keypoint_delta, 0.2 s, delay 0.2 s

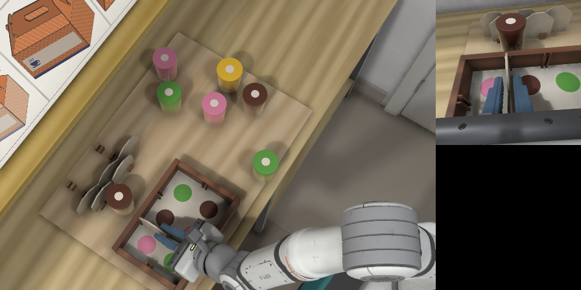R -111 1264 260, -71 54 46, 54 0 84, 14. Base. Camera 1334, 0 94 34, 100 0 0

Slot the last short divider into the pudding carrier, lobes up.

R496463510507516488498514482 B500500500
